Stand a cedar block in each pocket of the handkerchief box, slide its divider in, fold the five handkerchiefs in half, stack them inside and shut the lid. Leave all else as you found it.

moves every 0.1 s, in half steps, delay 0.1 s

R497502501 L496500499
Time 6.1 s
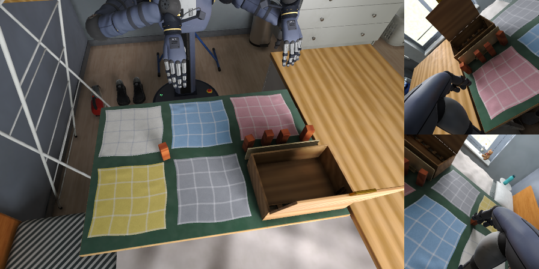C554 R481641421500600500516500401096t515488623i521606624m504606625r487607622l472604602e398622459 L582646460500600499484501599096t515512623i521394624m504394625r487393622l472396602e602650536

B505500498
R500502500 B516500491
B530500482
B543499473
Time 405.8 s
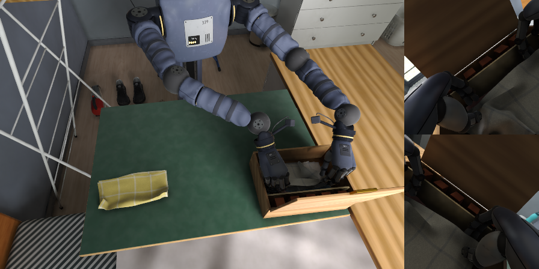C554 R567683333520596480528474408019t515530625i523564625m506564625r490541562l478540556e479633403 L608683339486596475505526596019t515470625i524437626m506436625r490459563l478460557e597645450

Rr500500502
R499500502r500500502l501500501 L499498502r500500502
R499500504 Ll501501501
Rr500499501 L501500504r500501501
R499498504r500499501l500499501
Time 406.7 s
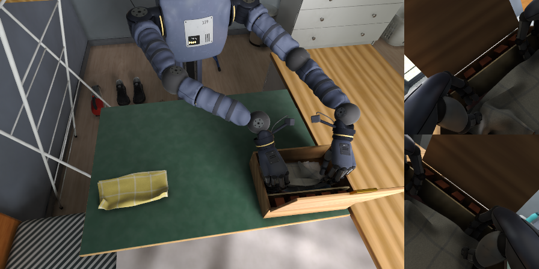C554 R567683334520596480528474408020t515529625i523565625m506564625r490540566l478539559e478633403 L609682340486596475505526596020t515470625i524436626m506435625r490460566l479461560e597646451

R499470502502500501500 L499470502
R501462504504500501500t500498500i500501500m500501500 L499462502503500499500t500502500i500498500m500499500
R499458508504500501500 L497458508504500499500
R497458514506500502500t500499500m500501500 L497458514506500500500
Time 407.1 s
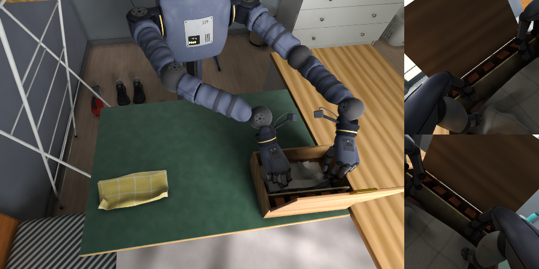C554 R567676334520596481528476407022t515528625i523565625m506565625r490540566l478539559e478630402 L608676340486596477505524597023t515472625i524435626m506434625r490460566l479461560e599644451

R495456520506500502500 L498456518506500500500
R495456526508500503500 L498458523507500498500
R496462524508500503500 L498462523507500498500
R497470520 L498468518506500500500
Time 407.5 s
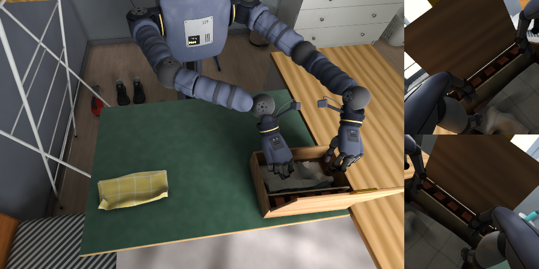C554 R566667339518597486529481406024t515527625i523566625m506566625r490540566l478539559e475624401 L608667345486597481505520598024t515473625i524434626m506434625r490460566l479461560e602640453

R498482512502500501500 L499482510
hold
hold
hold
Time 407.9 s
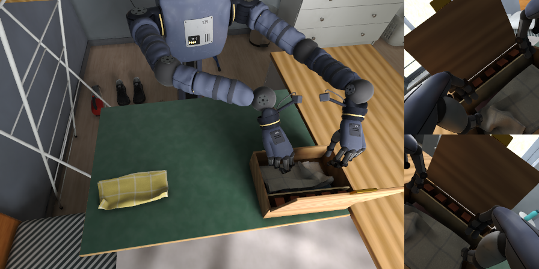C554 R566664341518598487529482406024t515527625i523566625m506566625r490540566l478539559e474621400 L608664347486598483505518598024t515473625i524434626m506434625r490460566l479461560e604639454

R491500501502500501500t500498500i500502500m500502500 L496504501504500495500t500495500i500504500m500503500
R482498502 L494508500510498491500t500494500i500506500m500505500
R476498502 L489510500514498486500t500494500i500506500m500505500
R473498503502500501500 L489512500514498484500t500494500i500506500m500505500
